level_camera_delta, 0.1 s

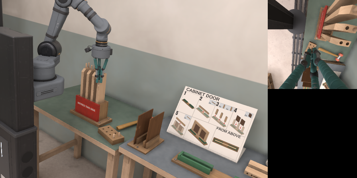R -140 472 1364, 1 100 0, -28 0 96, 8. Base. Camera 1503, 4 34 94, 99 -12 0

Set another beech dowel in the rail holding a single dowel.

R482459522500497501492 B500500500
